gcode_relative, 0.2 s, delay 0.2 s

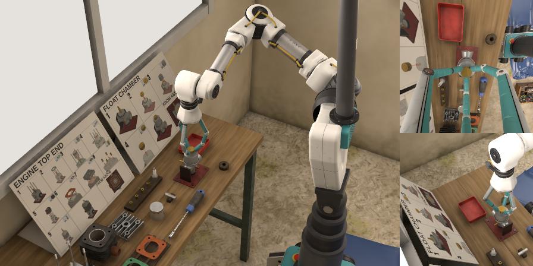R 523 13 130, 0 0 -100, -83 55 0, 22, tips 0 -17 199, 15 9 199, -15 9 199. Camera -106 1427 1544, 29 -70 -65, -93 -38 -1

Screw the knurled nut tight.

G91 G1 X0.2 Y-1.1 Z0.1 A-0.4 B-0.3 C-22.5 S7.2
